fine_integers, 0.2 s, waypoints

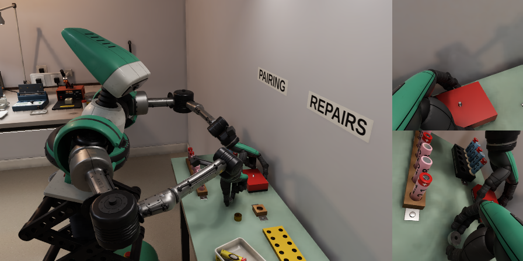R 513 -191 815, 0 -1 -100, 38 93 -1, 28, tips 15 25 124, 23 68 125, 6 67 125, -10 40 67, -21 39 60. L 617 -87 829, 7 -47 -88, -99 -14 -1, 69, tips 16 -5 125, 24 -89 125, 7 -89 125, -10 -43 56, -22 -42 51. Base. Camera 368 -998 1402, 5 92 -39, 100 -5 -1
51294,-19130,81547,6004,30821,-183,2753,1513,2528,12406,2335,6828,12503,641,6734,12501,-986,3991,6657,-2146,3861,5992,61680,-8725,82852,20897,-18256,5337,6904,1646,-532,12455,2429,-8929,12541,691,-8945,12540,-992,-4308,5566,-2184,-4195,5058,0,0,0

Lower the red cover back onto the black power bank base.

51301,-19122,81574,6005,30819,-186,2074,1507,2789,12408,2335,6419,12504,641,6296,12492,-990,3998,6662,-2124,3859,6001,61673,-8726,82836,20906,-18248,5346,7242,1643,-340,12456,2427,-9180,12541,692,-9190,12541,-1004,-4332,5554,-2145,-4196,5049,21,-8,-3
